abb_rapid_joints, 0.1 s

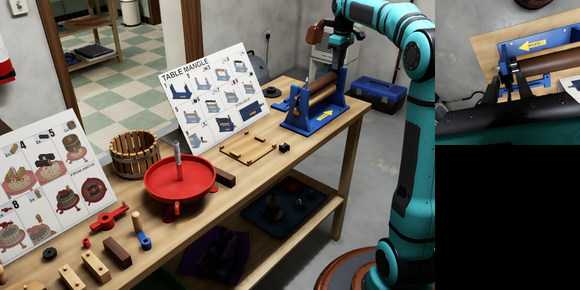R joints 39 7 89 0 84 -39, 584 -420 182, 0 0 -100, 0 100 0, 34. Base. Camera -119 894 765, 61 -57 -55, -70 -71 -4
MoveAbsJ [38.8,7.1,89.2,0.1,83.7,-39.0], vmax, fine, tool0;
g_MoveTo 34.4;
Set_base [0.0,0.0,0.0];

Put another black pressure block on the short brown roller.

MoveAbsJ [37.1,2.7,91.7,0.1,85.2,-35.8], vmax, fine, tool0;
g_MoveTo 44.4;
Set_base [-0.1,0.0,0.0];
